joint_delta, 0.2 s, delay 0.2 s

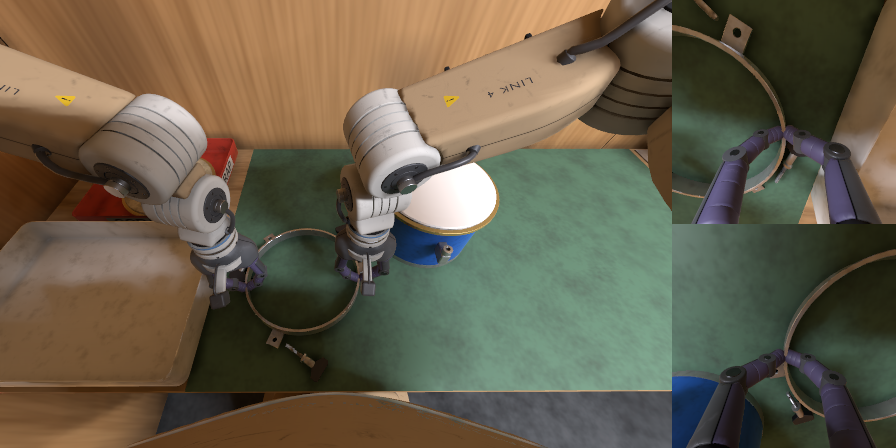R joints 109 -4 -111 103 -65 11 110, 320 -43 26, 0 0 -100, 7 100 0, 0, tips 0 -5 145, 0 7 146. L joints 111 19 -115 126 -65 4 118, 301 166 26, 0 0 -100, -24 97 0, 0, tips 0 6 144, 0 -6 145. Torso joints 424. Base. Head 0 53. Camera 103 1 484, 59 0 -80, 0 -100 0

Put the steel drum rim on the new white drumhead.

R563518541498472572460500t500538469i500451453 L581507542527489587559501t500465471i500549453 E501500
